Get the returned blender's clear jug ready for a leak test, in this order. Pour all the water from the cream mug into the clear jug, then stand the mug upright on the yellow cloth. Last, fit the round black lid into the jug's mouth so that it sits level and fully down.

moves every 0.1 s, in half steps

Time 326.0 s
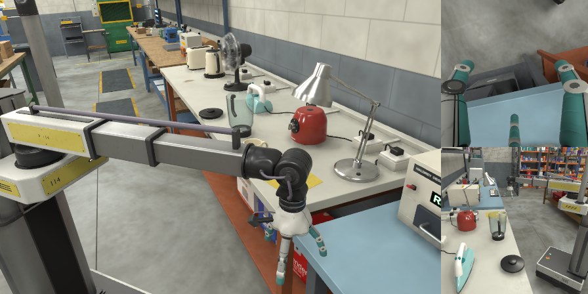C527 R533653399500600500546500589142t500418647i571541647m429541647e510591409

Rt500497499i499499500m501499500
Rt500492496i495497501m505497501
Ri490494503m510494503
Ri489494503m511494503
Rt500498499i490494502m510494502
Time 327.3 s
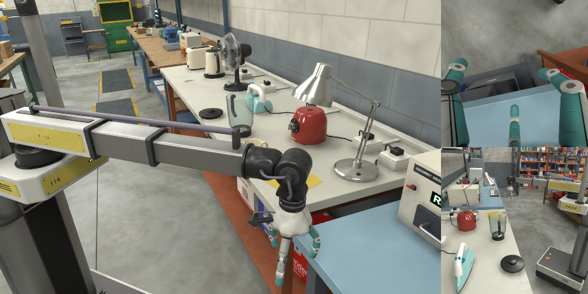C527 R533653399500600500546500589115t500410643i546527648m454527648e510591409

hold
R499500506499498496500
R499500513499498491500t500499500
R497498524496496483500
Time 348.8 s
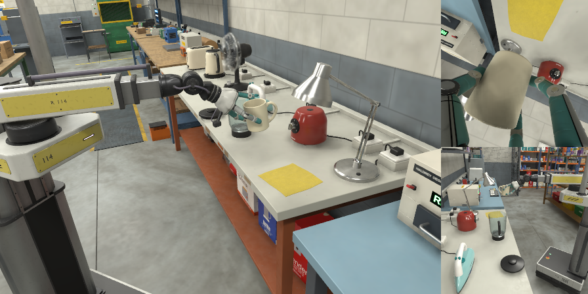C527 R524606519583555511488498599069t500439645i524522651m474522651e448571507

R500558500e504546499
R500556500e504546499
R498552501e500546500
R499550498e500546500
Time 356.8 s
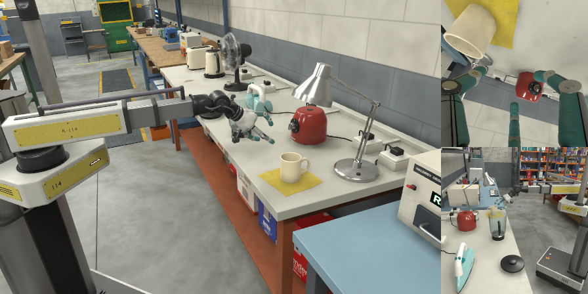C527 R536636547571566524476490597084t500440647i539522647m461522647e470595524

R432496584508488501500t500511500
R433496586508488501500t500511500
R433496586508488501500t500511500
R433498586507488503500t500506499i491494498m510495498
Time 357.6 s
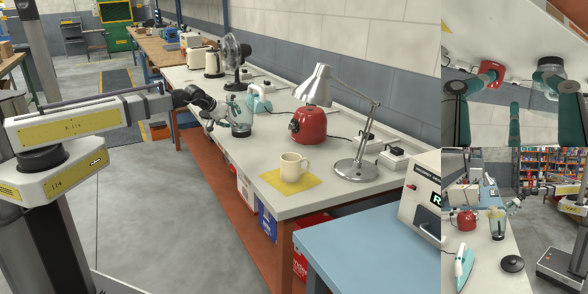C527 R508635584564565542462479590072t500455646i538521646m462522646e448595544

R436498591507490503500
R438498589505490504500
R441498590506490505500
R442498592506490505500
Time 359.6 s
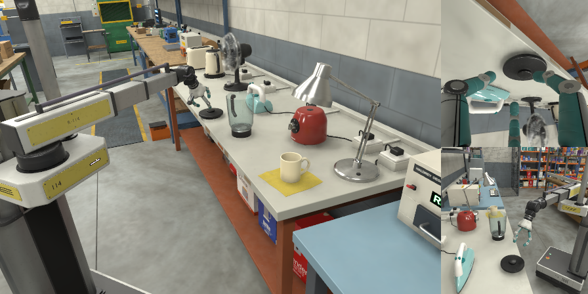C527 R473646685530584546449473582072t500456646i538522646m462522646e440595632

R516538565467498523500
R513534561467498523500
R517530559469498522500
R516526557468500520500
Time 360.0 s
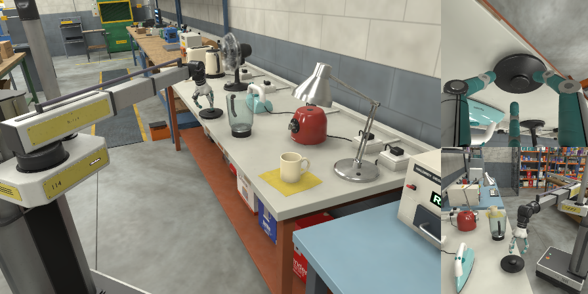C527 R476654697516595525451485586072t500456646i538522646m462522646e452595657

R515518550471500518500
R514510541477500516500
R511504529485500510500
R505502518490500507500
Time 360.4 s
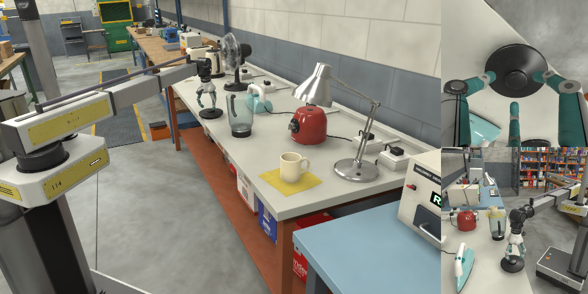C527 R478656705506599510453494588072t500456646i538522646m462522646e462595676

R501500509
hold
hold
hold
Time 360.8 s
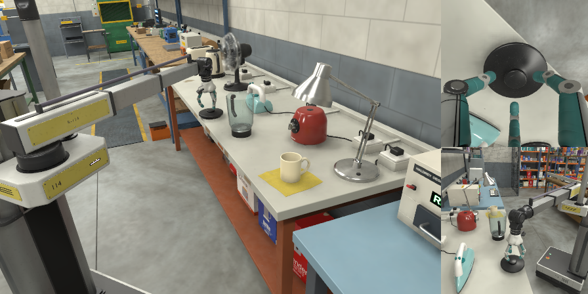C527 R478656706505599509453495588072t500456646i538522646m462522646e463595678

hold
R499498506
R499498508502498499500
R499498508
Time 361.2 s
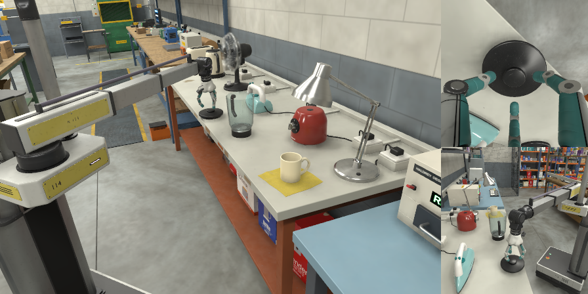C527 R478656707506599510452494587072t500456646i538522646m462522646e463595679

R500500503502500499500
hold
hold
hold
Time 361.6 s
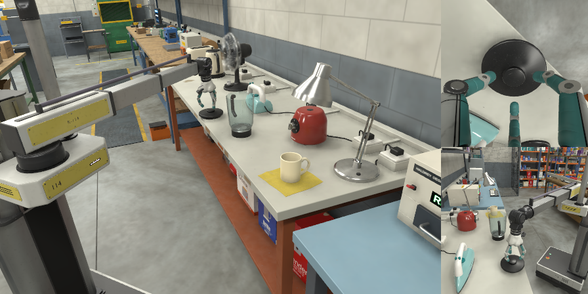C527 R478656707506599510452494588072t500456646i538522646m462522646e462595679

hold
hold
R500502500
R500504500
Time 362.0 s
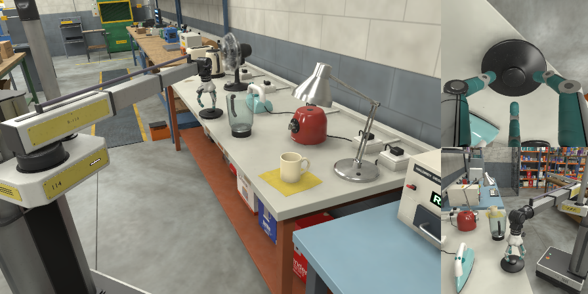C527 R478656707506599510452494588072t500456646i538522646m462522646e462595679

R500506500
R499506498
R499508498
R500508500
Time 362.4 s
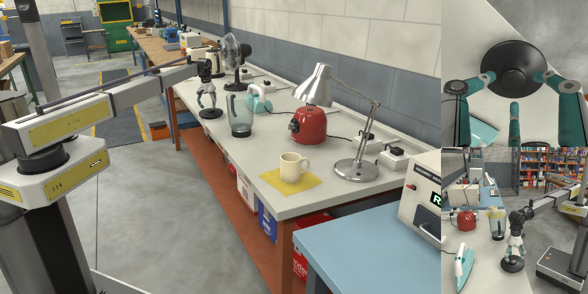C527 R478658707506599510452494588072t500456646i538522646m462522646e462596679

R500508500
R500508500
R500510500
R500510500
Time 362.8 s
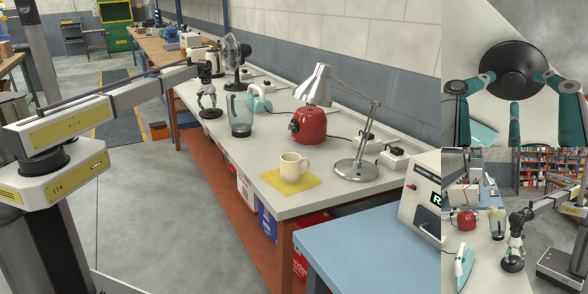C527 R478660707506599510452494588072t500456646i538522646m462522646e462598679

R500510500
R499510498
R500510500
R500510500
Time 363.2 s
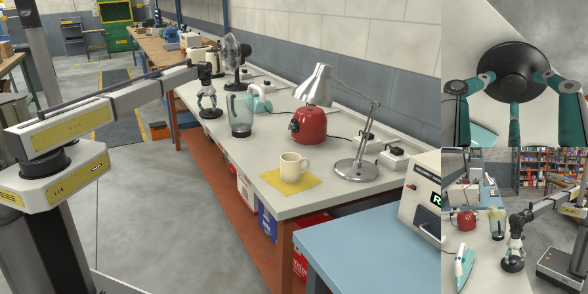C527 R478662707506599510452494588072t500456646i538522646m462522646e462601679

R500508500
R499508498
R500506500
R500506500
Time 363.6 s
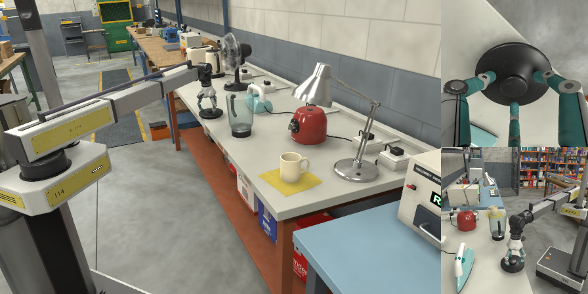C527 R478663707506599510452494588072t500456646i538522646m462522646e462602679

R500500500
Ri500500501
hold
Rt500500501
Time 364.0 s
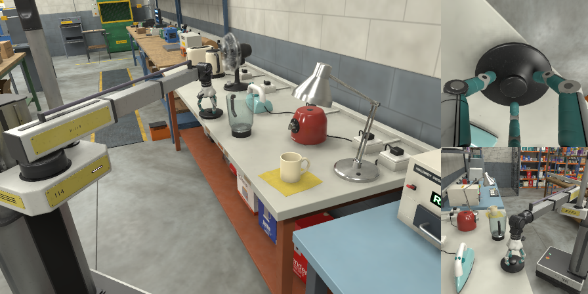C527 R478663707506599510452494588072t500456646i538522646m462522646e462602679

hold
Rt500501500i500499500m501500500
Rt500504500i496498500m504498500
Rt500507500i493496500m507496500
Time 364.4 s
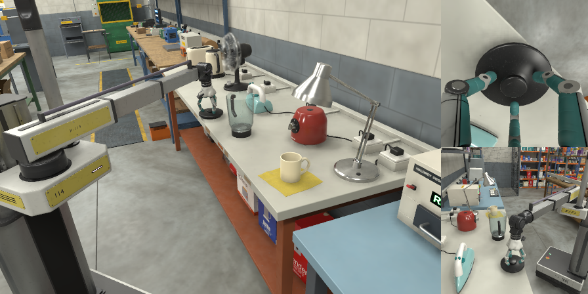C527 R478663707506599510452494588069t500457647i536521646m464521646e462602679

Rt500511500i491494500m509495500
Rt500509498i489493498m511494498
Rt500521493i475485490m525485490
Rt500529487i465480480m535480480
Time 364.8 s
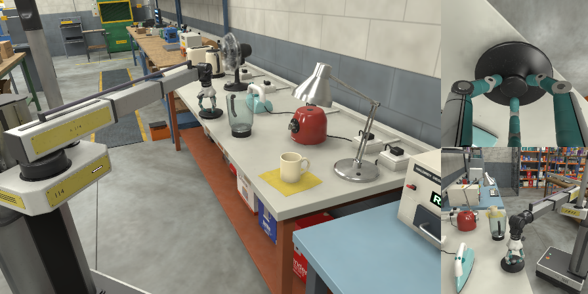C527 R478664707506599510452494588046t500468645i526515645m473515645e462602679

Rt500526489i470483483m530482483
Rt500523491i474485486m527484486
Rt500520493i477486489m523486489
Rt500517494i480487490m521487490
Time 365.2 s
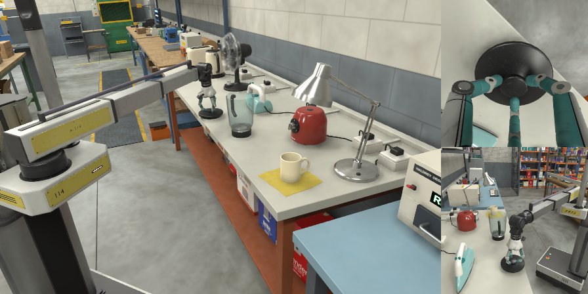C527 R478663707506599510452494588046t500468645i526515645m474515645e462602679

Rt500516495i481488492m519488492
Rt500515495i482489492m518489492
R498500497498500501500i483490493m517489493
R494500492497500502500t500514495i484491493m516490493
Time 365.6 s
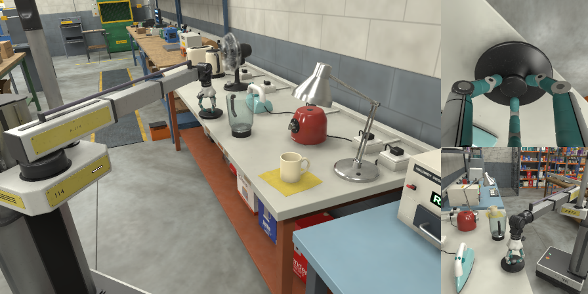C527 R478664707506599510452494588046t500467645i526515645m474515645e462602679

R491500484493500505500t500514496
R488500479490500507500i485491494m515490494
R488500479490500507500
R487500482490500507500
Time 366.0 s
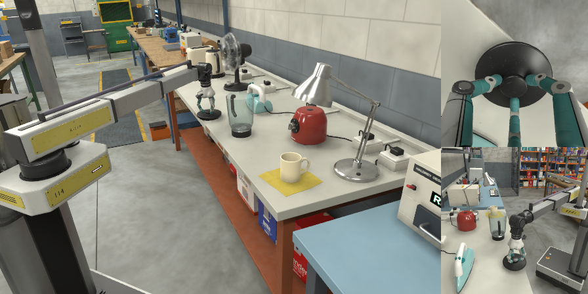C527 R475664703502600504452498588046t500467646i527515646m474515645e462602678

R490502485491500504500t500513496i486492494m513491495
R495500489492500503500t500512496m512492496
R497500495i487493495m511492497
hold
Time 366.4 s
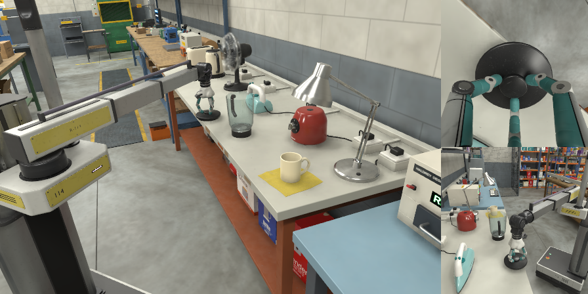C527 R474664701501600500452500588047t500467646i527515646m474515645e462602679

Ri487492495m511491496
hold
Rt500514496i485491494m513490495
Rt500523491i475485487m524484489
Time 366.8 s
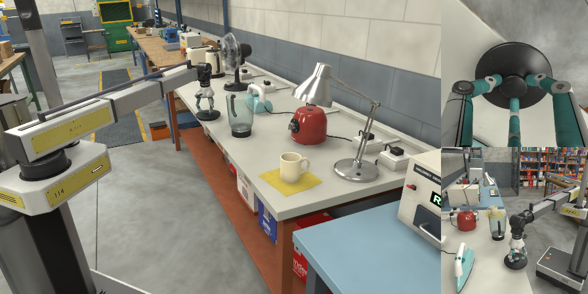C527 R474664701501600500452500588046t500467646i526515646m474515645e462602679

Rt500529487i468482481m530481483
hold
Ri469481481
Rm530480483
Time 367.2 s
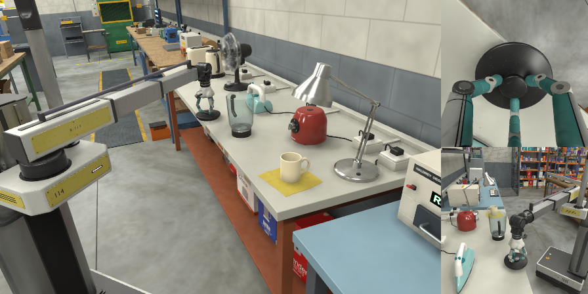C527 R474664701501600500452500588045t500468646i525515645m474515645e462602679

hold
hold
R502496499
R502488499e503488500
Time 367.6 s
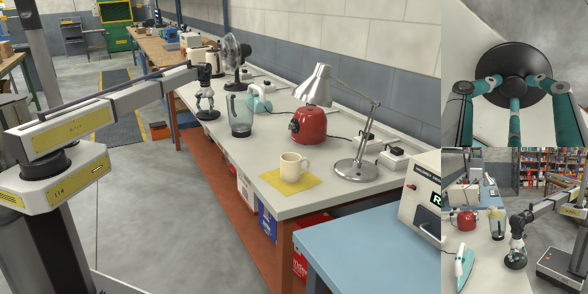C527 R474663701501600500452500588045t500468646i526515645m474515645e462602679

R499476498e503478500
R499464498e503466500
R500454500e503458500
R500446500e503454500
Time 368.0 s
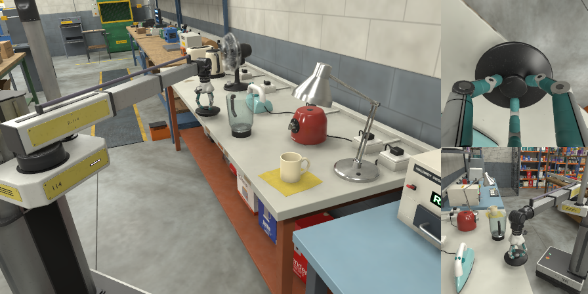C527 R474656701500600500452500588045t500468646i526515645m474515645e462595679

R500438500e500454500
R500438500e500454500
R500440500e502454499
R500438500e502454499
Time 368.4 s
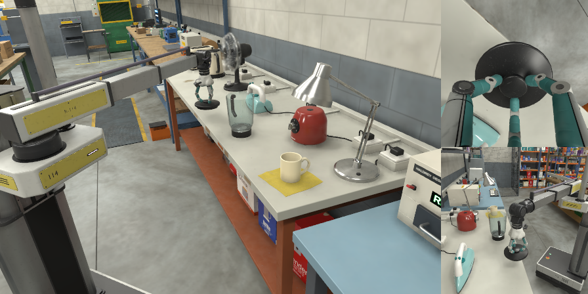C527 R474646701500600500452500588045t500468646i526515645m474515645e462585679

R499438498i470480481e502454499
R499440498e502454499
R500440500e500454500
R500440500m529479483e501454502
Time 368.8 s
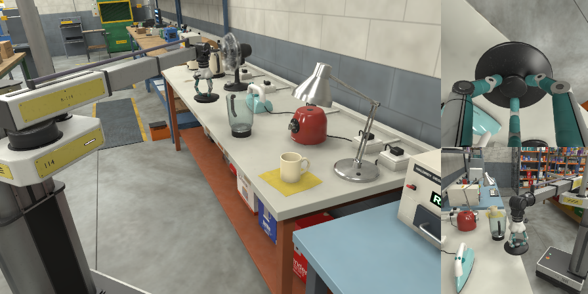C527 R474636701500600500452500588045t500468646i526514645m474515645e462575679

R500438500e500454500
R499440498e502454499
R500438500e502454499
R500438500e502454499
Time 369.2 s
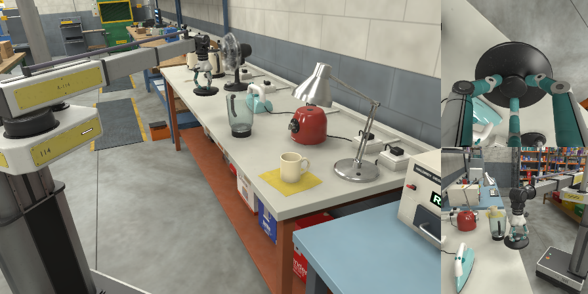C527 R474626701500600500452500588045t500468646i526514645m474515645e462565679

R500440500e502454499
R499440498e500454500
R499440498e500454500
R500442500e500454500
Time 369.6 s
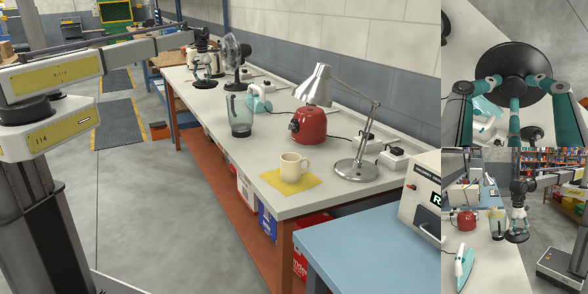C527 R474616701500600500452500588045t500468646i526514645m474515645e462555679

R500448500e500454500
R500458500e502460499
R499472498e502474499
hold
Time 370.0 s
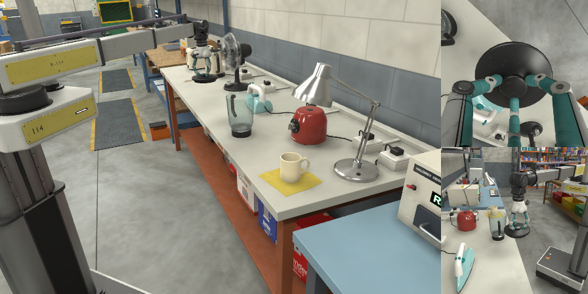C527 R474608700500600500452500588045t500468646i526514645m474515645e462547679

Rt500529487i470479481m529479483
hold
hold
hold
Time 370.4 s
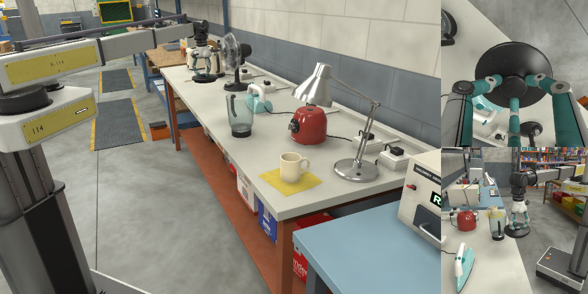C527 R474609700500600500452500588045t500468646i526514645m474515645e462547679

R510500486500502500500
R520500469500504500500
R534498447500508500500
R542498431502510499500
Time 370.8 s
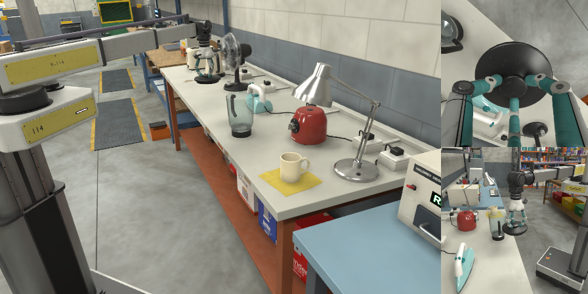C527 R479609693500600500456500590045t500468646i526514645m474515645e465547673

R550500419502510499500
R558500411502512499500
R559500410500512500500
R558500408500514500500
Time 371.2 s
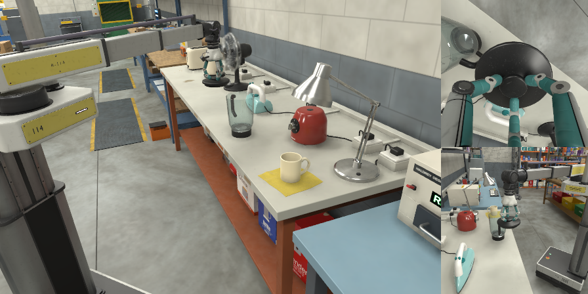C527 R491609675501600501464499593045t500468646i526514645m474515645e475547656

R558500408502514499500
R558500408500512497500
R560500407499512498500
R559500410500512500500
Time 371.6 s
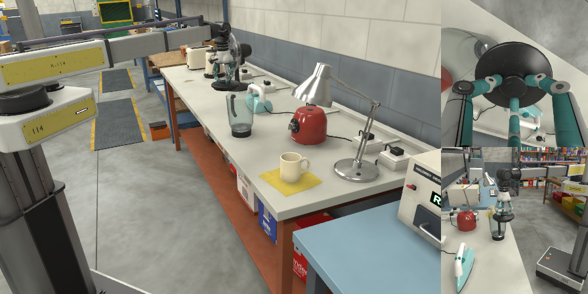C527 R504609656502600501473499596045t500468646i526514645m474515645e485547638

R559498410502512499500
R558498411502512499500
R550498421500512497500t500529486i471479481m528478483
R540500435499510498500
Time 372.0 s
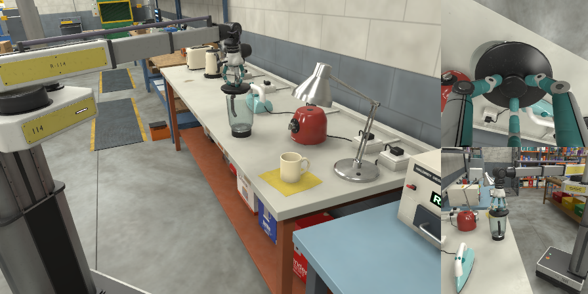C527 R515608639503600502481498598045t500467646i526514645m474514645e494547621

R528500456500506500500
R518500470500504500500
R510500486
hold
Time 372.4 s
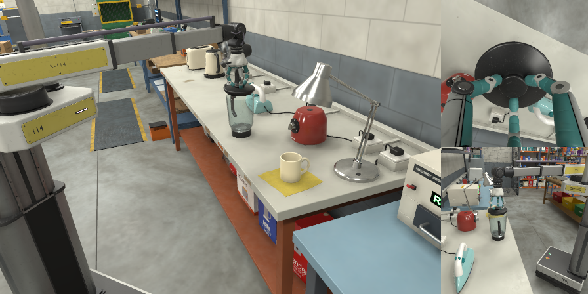C527 R518608633503600502483498599045t500467646i526514645m474514645e498547615

hold
hold
hold
hold
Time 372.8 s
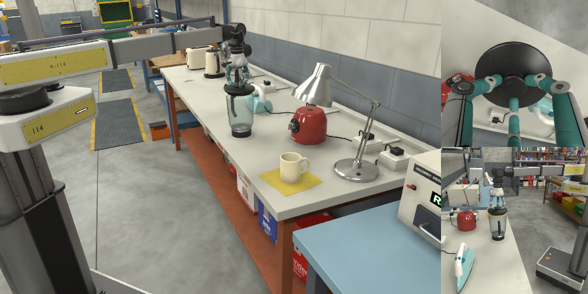C527 R518608633503600502483499599045t500467646i526514645m474514645e498547615

R499502498
R499504498
R500506500
R500506500
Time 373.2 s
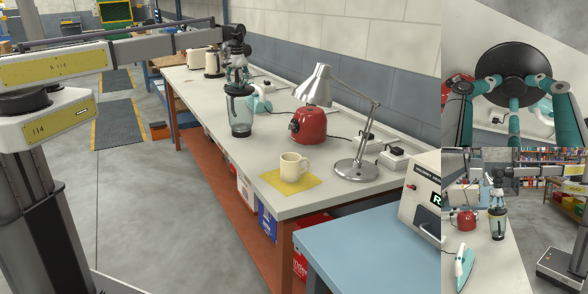C527 R518609633503600502483499599045t500467646i526514645m474514645e498548615

R500506500
R499508498
R500508500
R500510500
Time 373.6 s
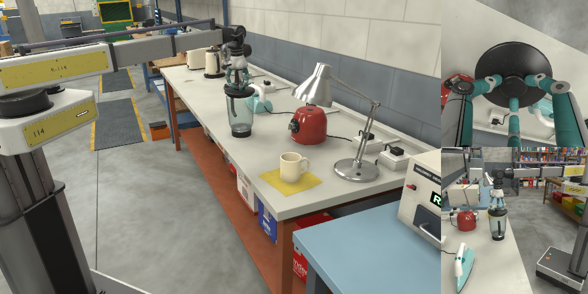C527 R518611633503600502483499599045t500467646i526514645m474514645e498549615

R500510500
R499510498
R499508498
R500508500i472479482m528480484
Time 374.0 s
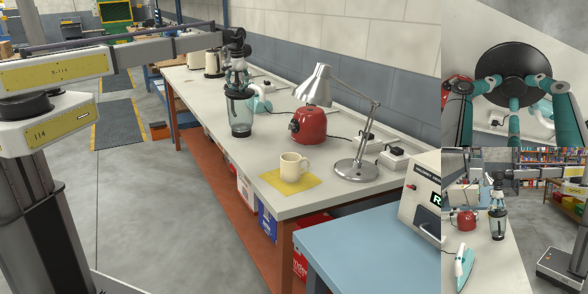C527 R518613633503600502483499599045t500467646i526514645m474514645e498551615

R500510500
R500510500
R500510500
R500508500
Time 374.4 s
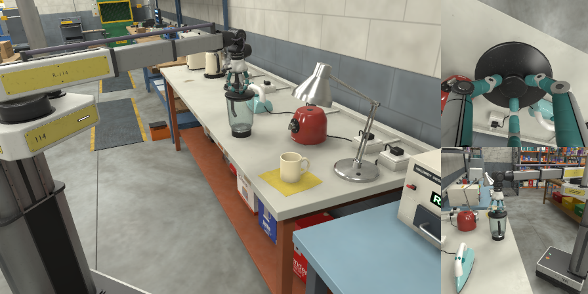C527 R518615633503600502483499599045t500467646i526514645m474514645e498554615

R499506498
R499506498
R500500500
R501498502
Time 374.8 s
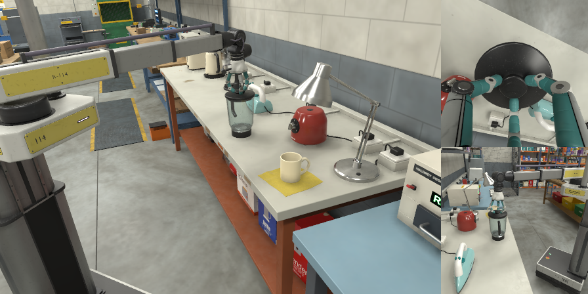C527 R518616633503600502483499599045t500468645i526514645m474514645e498555615

Rt500528488i469483481m533482481
hold
hold
Rt500520493i477486489m523486489
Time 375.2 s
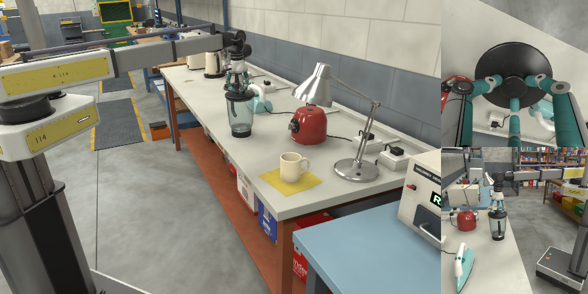C527 R518616633503600502483498599045t500468645i525515645m474515645e498554615

Rt500506499i493495498m507495498
Rt500499500i500499500m500500501
Ri500501500
Rm499500500
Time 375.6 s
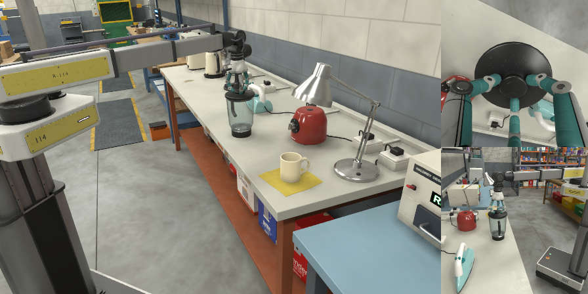C527 R518616633503600502483499599049t500465646i527516646m473516646e498554615

Rt500500499i500500499
Rt500499499i501500499m499500499
Rt500499500
hold
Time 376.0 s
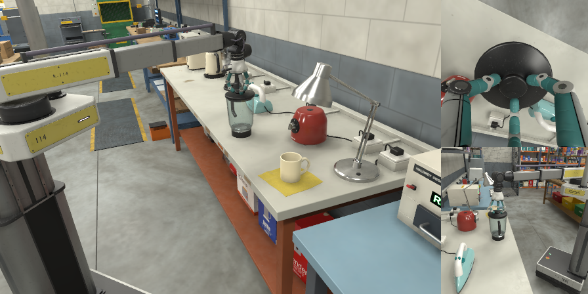C527 R518616633503600502483499599051t500464645i528516645m472516645e498554615

hold
hold
R500488500e500488500
R500470500e500472500
